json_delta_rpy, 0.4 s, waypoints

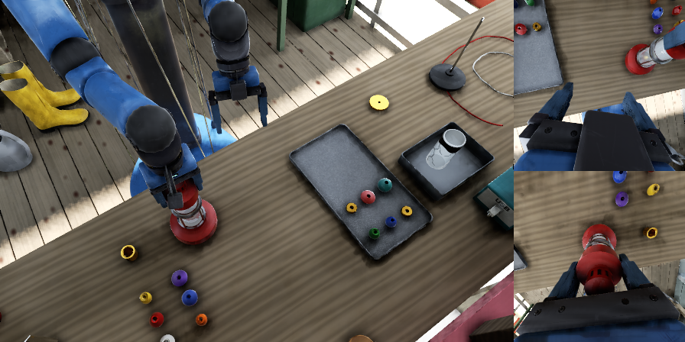R 557 5 189, 0 0 -100, 20 -98 0, 70. L 435 176 201, 42 -5 -91, -11 -99 1, 94. Base. Camera 931 72 878, -47 13 -87, 30 95 -2

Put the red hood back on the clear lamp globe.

{"right": {"position": {"x": -1.0, "y": 0.8, "z": -2.5}, "rotation": {"roll": 0.2, "pitch": 0.1, "yaw": 0.2}, "grip": 0.66}, "left": {"position": {"x": -0.5, "y": 3.0, "z": -0.7}, "rotation": {"roll": 0.2, "pitch": 0.3, "yaw": 0.4}}, "base": {"forward": 0.1, "left": 0.3, "turn_left": 0.0}}
